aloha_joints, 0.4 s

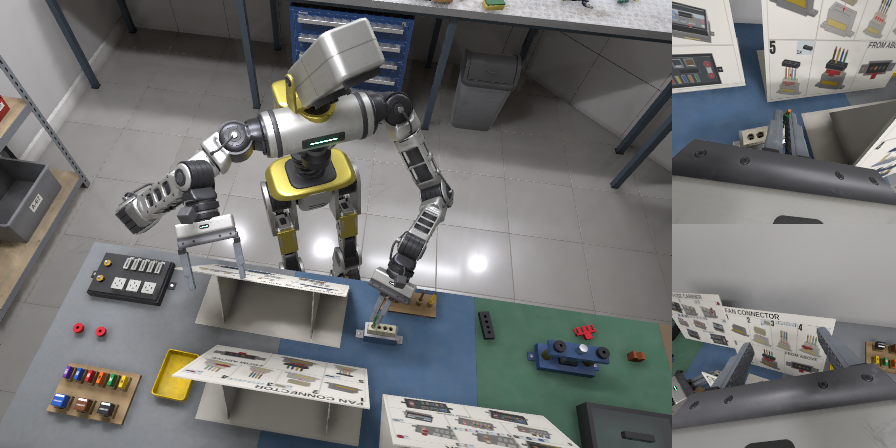R joints 64 65 -18 125 -116 99 40, 454 -331 419, 82 -4 -57, -5 -100 0, 89. L joints 39 22 -41 101 -135 64 -2, 536 13 135, 51 -58 -64, -75 -66 0, 6. Torso joints 466. Base. Camera 895 -248 1229, -51 19 -84, 31 95 3
[0.676, 0.380, -0.707, 1.762, -2.349, 1.123, -0.033, 0.05, 1.115, 1.136, -0.306, 2.184, -2.032, 1.734, 0.706, 0.81, 0.466, 0.000, 0.000, 0.000]

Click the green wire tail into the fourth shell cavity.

[0.639, 0.380, -0.721, 1.732, -2.362, 1.066, -0.060, 0.00, 1.115, 1.135, -0.307, 2.184, -2.033, 1.734, 0.706, 0.81, 0.466, 0.000, 0.000, 0.000]
